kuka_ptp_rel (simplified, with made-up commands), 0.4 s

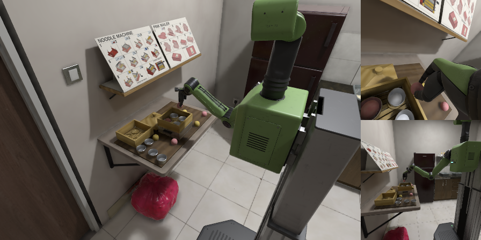R joints 28 25 96 -88 47, 608 -375 177, 19 4 -98, 66 -75 10, 12, tips 15 27 124, 15 64 125, 6 44 68, -10 41 60. Torso joints 735. Base. Camera -4 578 828, 44 -69 -57, -84 -54 -1

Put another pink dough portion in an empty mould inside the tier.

PTP_REL {A1 3.10, A2 -5.24, A3 -8.10, A4 2.61, A5 -6.56}
GRIP(0.0)
